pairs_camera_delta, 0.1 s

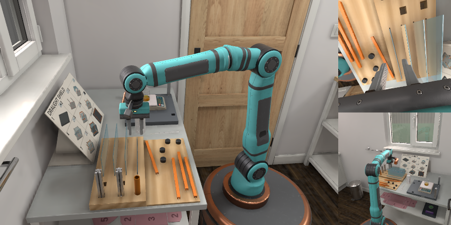R -133 75 1034, -2 86 51, -99 4 -11, 34. Base. Camera 1572, 2 -87 -50

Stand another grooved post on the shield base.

position x=-15 y=+32 z=-54 rotation rx=-0.5 ry=-0.1 rz=+0.0 | base forward=+0 left=+0 turn_left=+0.0
